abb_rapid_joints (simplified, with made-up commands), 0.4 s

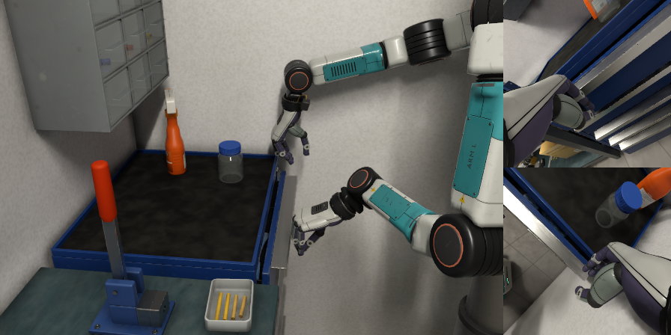R joints 64 -1 -83 43 64 -69 0, 557 43 203, -32 -38 -87, 62 61 -50, 32, tips 15 24 122, 21 71 123, 4 71 123, -12 72 120, -28 73 108. L joints -11 17 -26 101 -37 -69 79, 376 218 85, 13 11 -98, -76 -63 -17, 0, tips 15 -44 122, 21 -55 121, 4 -49 123, -13 -52 119, -27 -54 107. Torso joints 596. Camera -232 933 765, 66 -60 -45, -68 -73 -2
T_ROB_R: MoveAbsJ [64.4,-1.5,-82.7,43.1,64.0,-69.3,0.5], v10, fine, tool0;
T_ROB_R: g_MoveTo 31.6;
T_ROB_R: Set_thumb [15.2,24.3,122.0];
T_ROB_R: Set_index [20.9,71.1,123.1];
T_ROB_R: Set_middle [4.0,70.7,123.1];
T_ROB_R: Set_ring [-12.5,71.7,119.6];
T_ROB_R: Set_little [-27.6,73.4,107.8];
T_ROB_L: MoveAbsJ [-11.0,16.6,-25.5,100.8,-36.5,-69.0,79.1], v10, fine, tool0;
T_ROB_L: g_MoveTo 0.0;
T_ROB_L: Set_thumb [15.3,-43.6,121.9];
T_ROB_L: Set_index [21.4,-54.9,121.1];
T_ROB_L: Set_middle [4.2,-49.1,122.7];
T_ROB_L: Set_ring [-12.7,-51.5,119.5];
T_ROB_L: Set_little [-27.4,-53.8,107.0];
Set_torso [595.7];

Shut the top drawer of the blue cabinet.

T_ROB_R: MoveAbsJ [64.4,-1.6,-82.7,43.0,64.0,-69.3,0.4], v10, fine, tool0;
T_ROB_R: g_MoveTo 31.9;
T_ROB_R: Set_thumb [15.3,24.0,122.0];
T_ROB_R: Set_index [20.9,71.3,122.8];
T_ROB_R: Set_middle [4.0,70.9,123.3];
T_ROB_R: Set_ring [-12.5,71.5,119.6];
T_ROB_R: Set_little [-27.5,73.2,107.8];
T_ROB_L: MoveAbsJ [-9.2,18.0,-25.3,99.5,-34.3,-68.0,78.7], v50, fine, tool0;
T_ROB_L: Set_thumb [15.1,-48.1,120.6];
T_ROB_L: Set_index [21.2,-53.5,121.0];
T_ROB_L: Set_middle [4.2,-49.4,122.6];
T_ROB_L: Set_ring [-12.7,-52.0,119.5];
T_ROB_L: Set_little [-27.4,-53.2,106.9];
